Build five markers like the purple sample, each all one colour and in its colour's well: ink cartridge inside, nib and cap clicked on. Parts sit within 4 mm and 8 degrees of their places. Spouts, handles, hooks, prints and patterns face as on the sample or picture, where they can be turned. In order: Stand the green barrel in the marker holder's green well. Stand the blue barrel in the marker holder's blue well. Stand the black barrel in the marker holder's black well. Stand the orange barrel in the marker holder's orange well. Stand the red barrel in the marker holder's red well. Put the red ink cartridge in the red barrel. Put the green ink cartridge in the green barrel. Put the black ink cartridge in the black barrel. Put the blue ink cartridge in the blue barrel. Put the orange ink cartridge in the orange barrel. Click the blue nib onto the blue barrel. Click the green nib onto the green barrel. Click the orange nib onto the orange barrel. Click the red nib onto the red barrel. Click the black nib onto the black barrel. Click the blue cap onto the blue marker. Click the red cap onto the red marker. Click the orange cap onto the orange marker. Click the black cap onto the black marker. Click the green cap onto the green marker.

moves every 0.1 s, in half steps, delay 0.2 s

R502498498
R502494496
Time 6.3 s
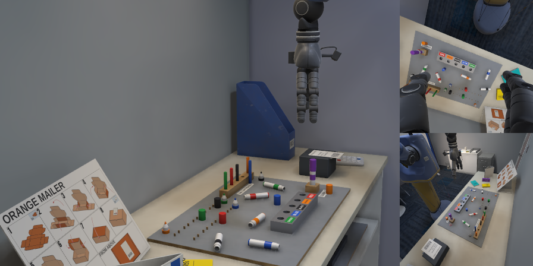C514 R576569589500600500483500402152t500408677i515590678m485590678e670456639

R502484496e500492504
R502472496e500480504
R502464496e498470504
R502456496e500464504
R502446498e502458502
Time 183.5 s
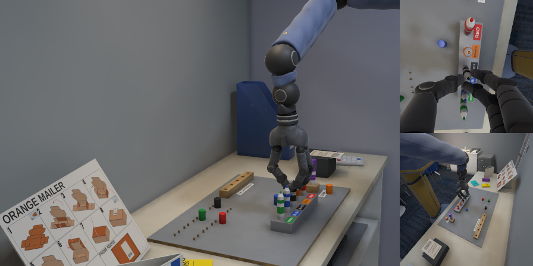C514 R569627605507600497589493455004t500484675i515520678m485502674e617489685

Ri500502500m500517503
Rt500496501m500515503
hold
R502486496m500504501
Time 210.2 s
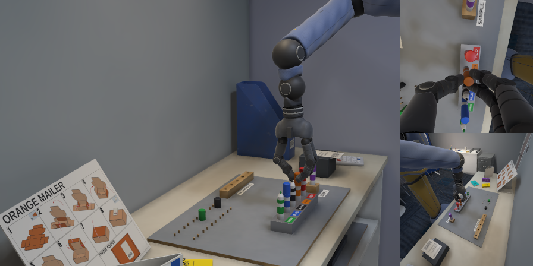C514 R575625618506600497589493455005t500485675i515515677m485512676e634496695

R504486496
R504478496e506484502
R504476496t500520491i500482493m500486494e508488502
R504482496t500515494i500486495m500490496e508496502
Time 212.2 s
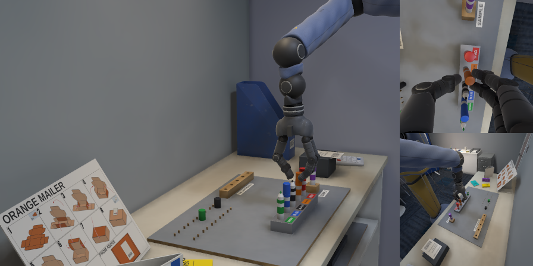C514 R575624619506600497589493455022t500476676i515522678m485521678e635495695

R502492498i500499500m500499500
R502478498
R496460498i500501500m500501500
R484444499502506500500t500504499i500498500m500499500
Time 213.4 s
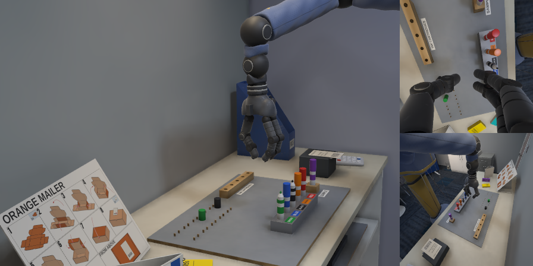C514 R542611623506600495568493427028t500475676i515525678m485526678e620488686

R397578511502534504500
R413582510502528504500e442552457
R436574507500520504500
R466554504502512504500
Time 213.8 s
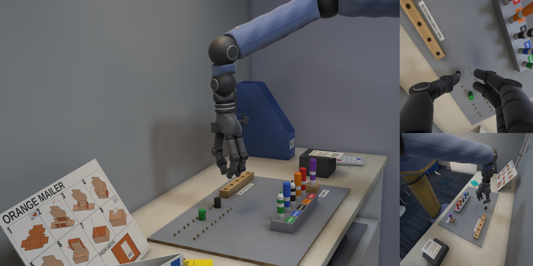C514 R522624626504600495550493414028t500474676i515525678m485526678e609495679

R488530501
R500512498
R502500498500500502500
R502498498
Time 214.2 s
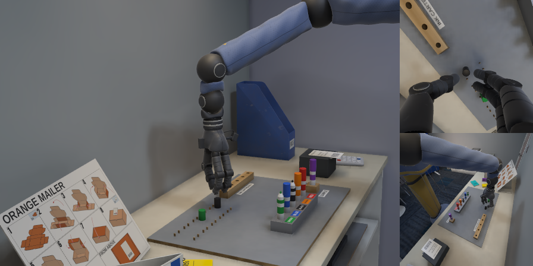C514 R515635627503600495543494410028t500474676i515525678m485526678e602503673

hold
hold
R502508500
R504520502
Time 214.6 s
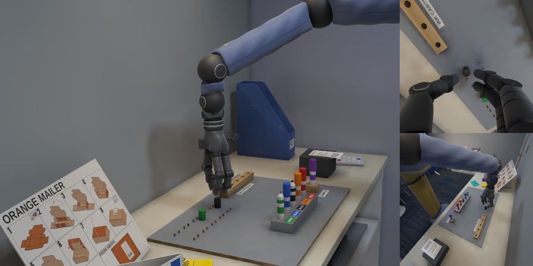C514 R515635627503600495543494410028t500474676i515525678m485526678e602503673

R506530500
R504532500t500502500i500498500m500497500
R502526498t500504499
R502518498t500503500
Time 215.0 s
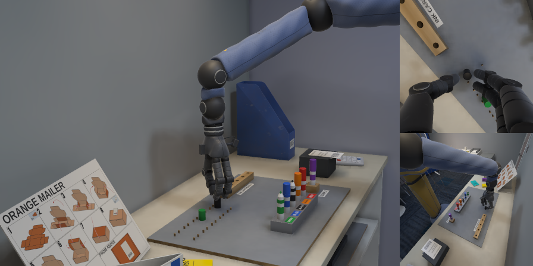C514 R515642628503600495543494410028t500474676i515525678m485525678e602507673

R502510498t500504500i500496500m500496500
R502504498t500503500m500496500
Rt500504500i500496500m500496500
Rt500504500i500496500m500496500
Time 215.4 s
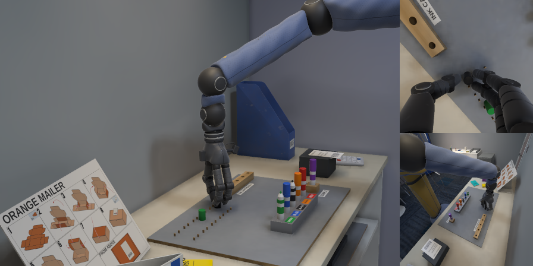C514 R515645628503600495543494410019t500479676i515521678m485521678e601509672

Rt500504500i500496500m500496500
Rt500504500i500496500m500496500
Rt500504500i500496500m500495500
Rt500499500i500501500m500499500
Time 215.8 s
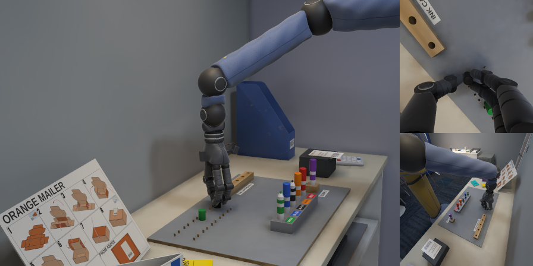C514 R515645628502600495543494410012t500483676i515517678m485517678e601509672

Rt500506497i500495498m500495498
Rt500514494i500490496m500490496
R502494498t500513494
R502482496t500511496i500492497m500492497
R504468496t500511495i500491496m500491496e498480500
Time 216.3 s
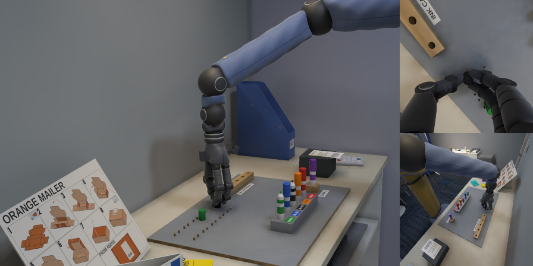C514 R515645628502600495543494410009t500484676i515516677m485515678e601509672

R514446493500496500500m500490496e508470508
R531424486500490500500t500512495i500490496e519462519
R555414477500482500500t500513495m500489496
R580412468500474498500t500515494i500488496m500488495
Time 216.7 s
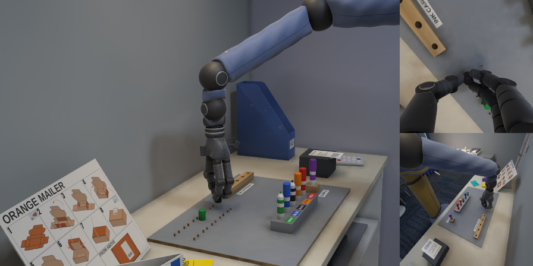C514 R516639627502600495544494411008t500485675i515515677m485515678e603504674

R598412461500466498500t500517492i500487495m500486494
R604414457498464498500e550454535
R606424455498462498500t500516493e548458531
R609438454498462496500e543470526
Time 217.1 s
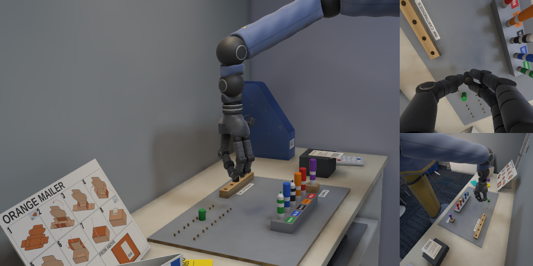C514 R532620621502600496560495420007t500485675i515515677m485515677e613494682

R606462455498464496500e535486522
R600488457498464496500e527498517
R584518466500470496500e514512509
R561536475500480498500e506522504
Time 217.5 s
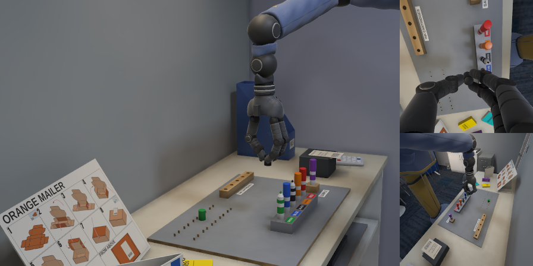C514 R555607611503600496580495440007t500485675i515515677m485515677e623486688

R535536484498488498500
R516530491
R506516496
hold
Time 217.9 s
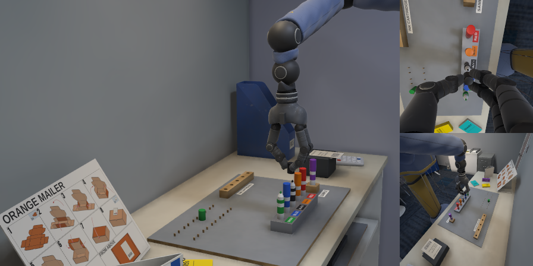C514 R568613606505600496589494454007t500485675i515515677m485515677e624489689

hold
hold
R502502502t500520490i500483493m500483493
R502508508498500498500t500521490
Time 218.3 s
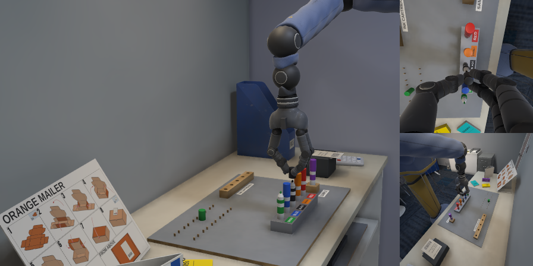C514 R569615606506600496589493455007t500485675i515515677m485515677e624491689

R502516506i500482493m500482493
R502520502
R502522496
R502524496
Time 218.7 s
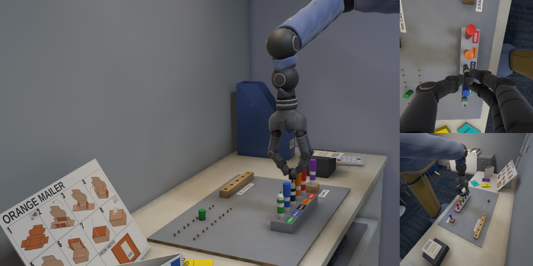C514 R569618607507600495589491455006t500486675i515515677m485514677e625493690

R502524496500500500500
R502522498
R500518498
R502522498
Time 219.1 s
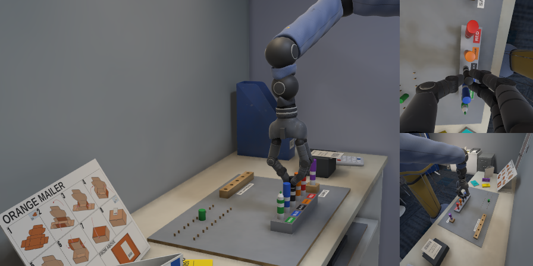C514 R569624607507600495589491455006t500486675i515515677m485514677e624495689

R504524498
R504526500
Re498510498
R504522500
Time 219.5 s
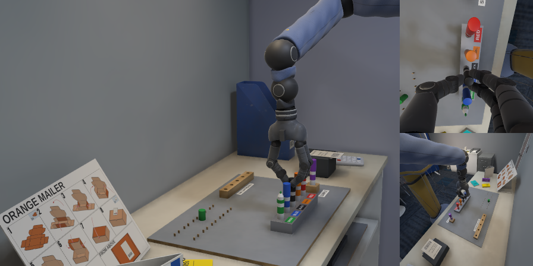C514 R568625607507600495589491455005t500486675i515515677m485514677e624496689

R506512498
R506500498
R504490498
R504480496
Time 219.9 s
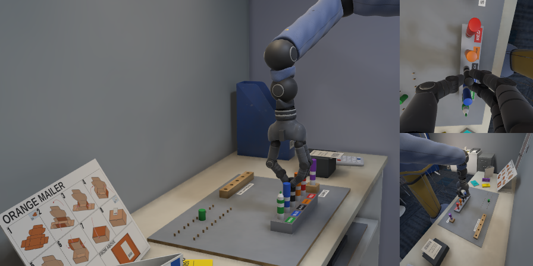C514 R568624607507600495589491455005t500486675i515515677m485514677e624495689

R504478496
R504482496
hold
hold
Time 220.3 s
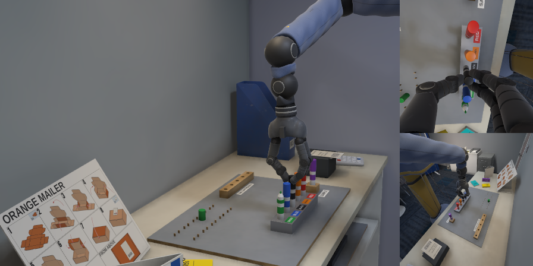C514 R569621607507600495589491455006t500486675i515515677m485514677e625494689

hold
R500508498
R500514498t500517493i500487495m500487495
R502512498t500506498i500496499m500496499
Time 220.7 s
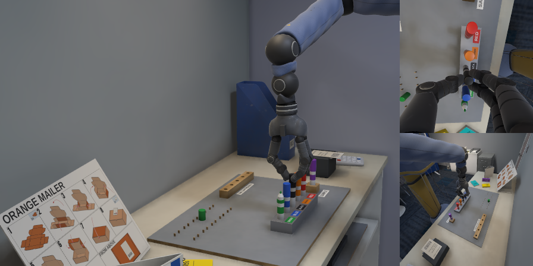C514 R569621607507600495589491455006t500486675i515515677m485514677e625494689

Rt500499500i500501500m500501500
Rt500498500i500502500m500502500
Rt500497499i500503499m500503499
Rt500496500i500504500m500504500
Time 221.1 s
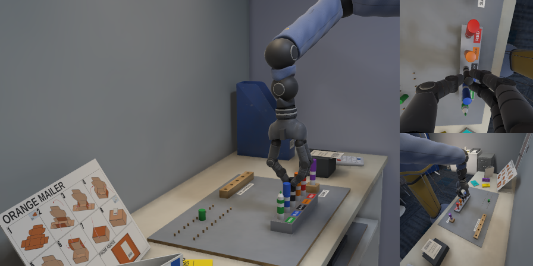C514 R569624607507600495589491455009t500484676i515517678m485516678e624495689

Rt500491500i500509500m500510500
Rt500492501i500510501m500511500
Rt500494501i500510501m500510500
R502498496i500504500m500504500
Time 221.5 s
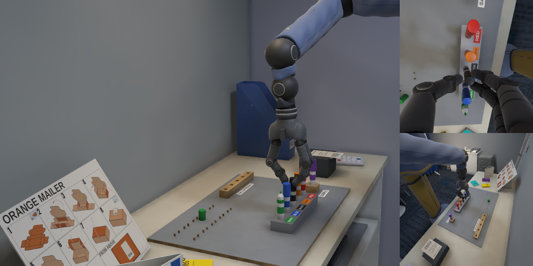C514 R569624607507600495589491455022t500477676i515522678m485522678e624495689

R502492496t500498500i500499500m500499500
R502476498t500499500
R494458498t500501500i500499500m500501500e506478502
R480442495500504500500t500505499i500499499m500499499e498468496
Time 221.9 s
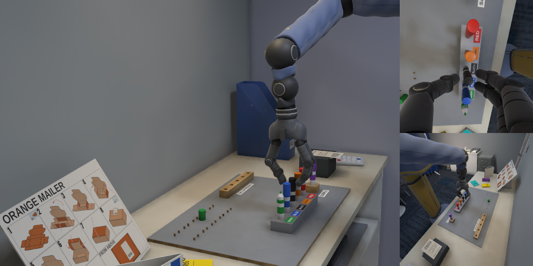C514 R569623607507600495589491455032t500473677i515528678m485528678e624495689

R456438492502508500500t500501500i500498500m500498500e485468489
R426446490502512500500t500502500e467474478
R400462489502516500500t500505498i500495499m500495499e448482463
R382480488502520500500t500498500i500499500m500499500e436492455
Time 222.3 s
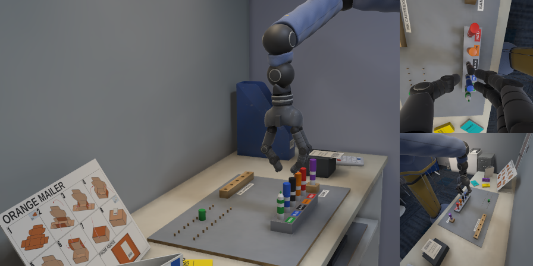C514 R564612607506600495587492452028t500476676i515526677m485527677e623489688

R378500488502522500500m500500501e431504448
R380520488502520502500m500501501e431516446
R380542488504520502500t500498501e425530438
R380568488504522504500e423548432
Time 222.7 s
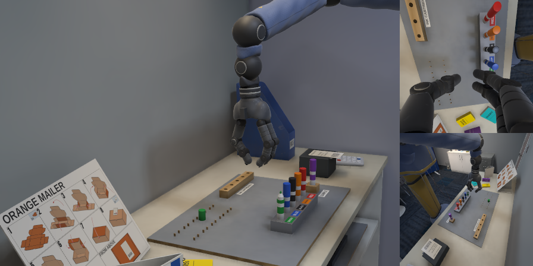C514 R536609605506600495578492439027t500475676i515524678m485525678e605487675

R388586488502520504500e429558432
R406590491502516504500
R432576492502512504500
R464554496502508504500
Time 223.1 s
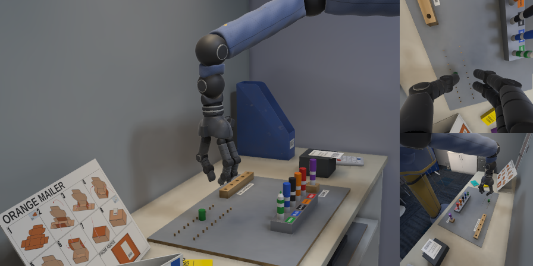C514 R510625604506600495568492427028t500473677i515524678m485525678e589498660

R488530499
hold
hold
R502498496
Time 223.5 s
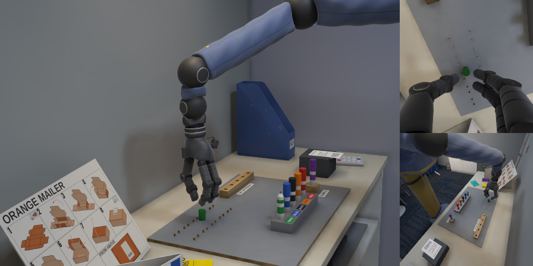C514 R503635603505600495565493424028t500473677i515524678m485525678e585503656

hold
hold
R502510500
R504522502
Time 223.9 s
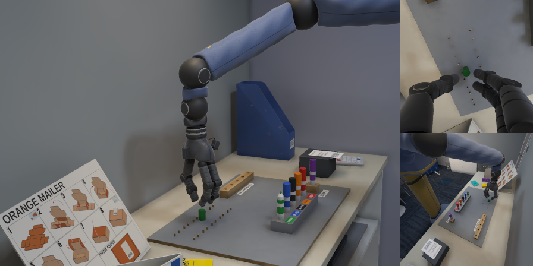C514 R503635603504600496565494424028t500473677i515524678m485525678e585503656

R504528502
R504530500
R502526498t500504499i500498500m500497499
R502518498t500504500m500497500
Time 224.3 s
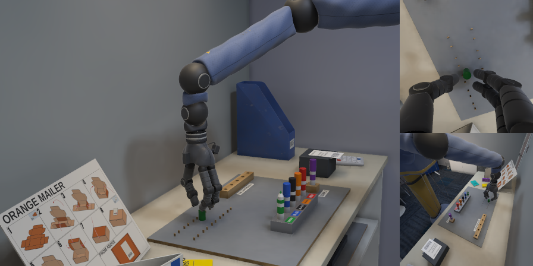C514 R503640604504600495565494424028t500473677i515524678m485525678e585506656

R502510498t500505500i500496500m500495500
R502504498t500504500i500496500
Rt500505500i500496500m500496500
Rt500505500i500496500m500495500
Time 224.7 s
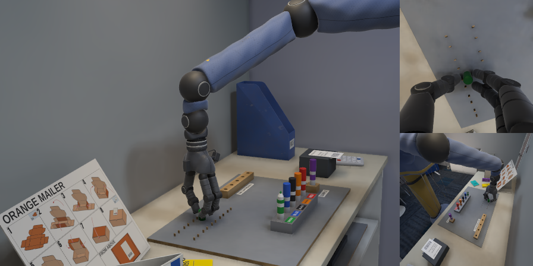C514 R503645604504600496565494424022t500477676i515522678m485522678e585509655

Rt500504500i500496500
Rt500505500i500496500m500495500
Rt500499500i500496500m500499500
Rt500503499i500498499m500497499
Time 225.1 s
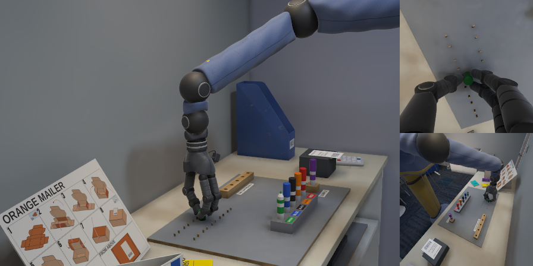C514 R503645604504600496565494424012t500483677i515517678m485517678e585509655

Rt500510495i500493497m500492497
R502498498t500518492i500489495m500487495
R502496498t500519491i500487495m500486494
R502484498
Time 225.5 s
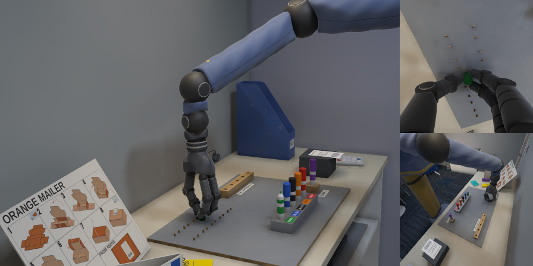C514 R503645604504600496565494424009t500484676i515516677m485516678e585509655

R504466496t500517493i500487495e498482500
R514442493500498500500e504464508
R531424488500494500500
R557414477500488500500
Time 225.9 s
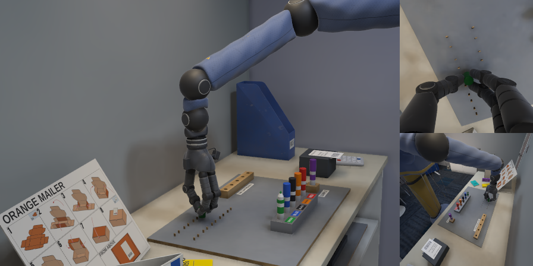C514 R503642604504600496565494424007t500486675i515515677m485515677e585507656

R582412468500484498500
R598414463500480498500
R604416457500478498500e536452536
R608424458500478496500e532456530
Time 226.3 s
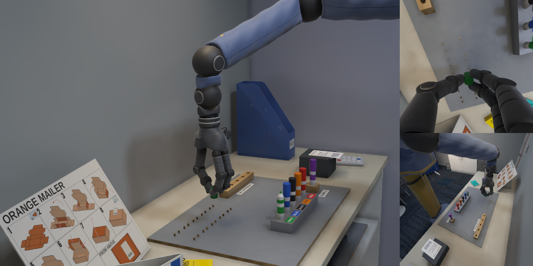C514 R514625600503600496571495430007t500486676i515516677m485515677e592496663

R608436456500478496500e527460521
R608462458500476496500e519452511
R602488459498478496500e514464507
R584516466498482496500e506496504
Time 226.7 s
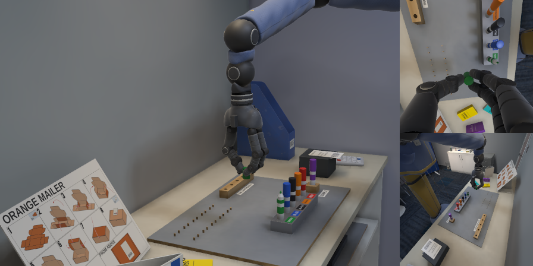C514 R540608589504600497583495444007t500486676i515516677m485515677e601483670

R563536475498488496500
R537538486500494498500
R514530493
R506516494500498498500
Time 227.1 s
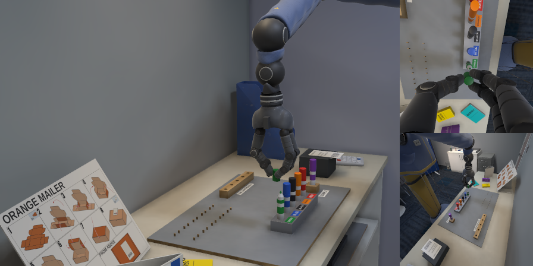C514 R555611583505600497588494454007t500486676i515516677m485515677e601483671

hold
hold
R502496498
R502498500t500519491i500484494m500484494
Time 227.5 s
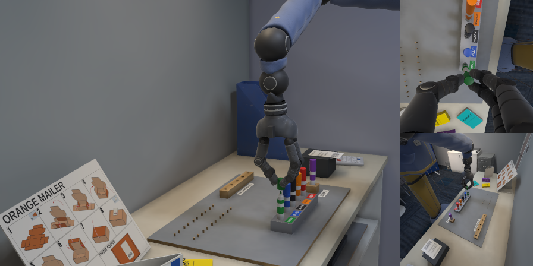C514 R557616583506600497589493455007t500486676i515516677m485515677e600486670

R500502504498500500500t500521490i500483493m500483493
R500508508496500498500t500522489i500482492m500482492
R500514506
R500520502
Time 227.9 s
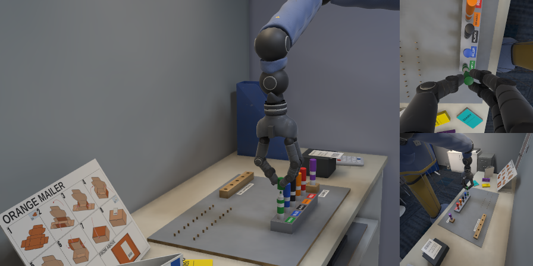C514 R557616584506600496589493455006t500486676i515515677m485515677e601487672

R502522498
R504524496
R502524496
R502522498
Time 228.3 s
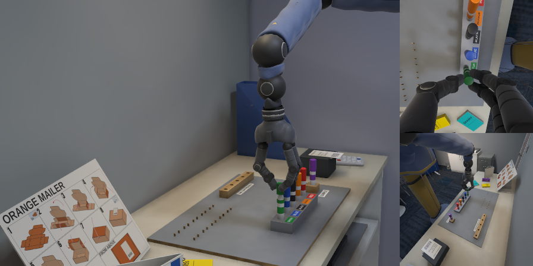C514 R557620584507600495589491455006t500486676i515515677m485515677e601489672

R502518498e500512502
R502522498e498514500
R502522498500500500500e500516502
R504524500e502516504
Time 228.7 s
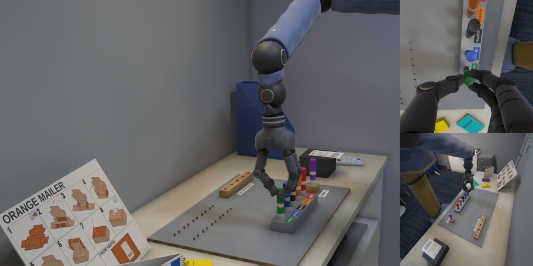C514 R557624584507600495589492455005t500487675i515515677m485514677e600491671

R504524500
R504522500
R504512498
R506500498
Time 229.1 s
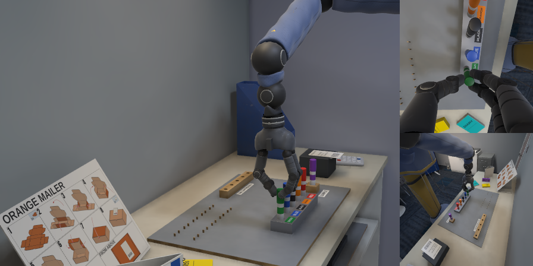C514 R556625584507600495589491456005t500487674i515516676m485515676e600492671

R506488498
R504480498
R504478496
R504482496
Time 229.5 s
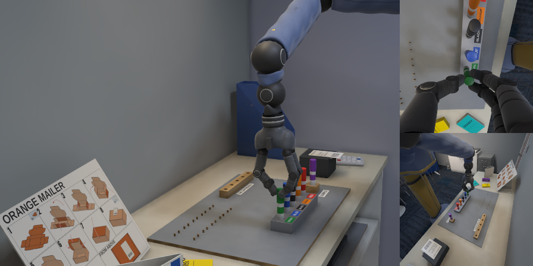C514 R557624584508600495589491455006t500487675i515516677m485515677e600491671

hold
hold
hold
R500510498
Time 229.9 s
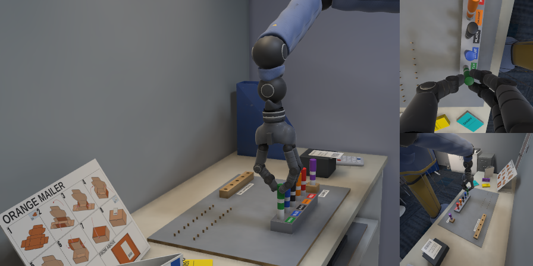C514 R557621584507600495589492455006t500487675i515516677m485515677e601489672

R502518498t500516492i500486495m500486495
R502514496t500506498i500495499m500495499
R502506496t500499500i500501500m500501500
Rt500498500i500502500m500502500
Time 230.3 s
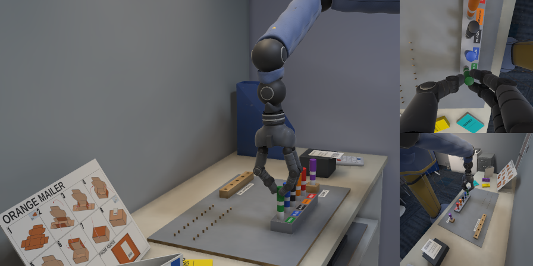C514 R557623584507600495589491455006t500487675i515516677m485515677e601491672

R502500498t500497500i500503500m500503500
Rt500496500i500504500m500504500
Rt500489500i500509500m500509500
Rt500491501i500511501m500510501
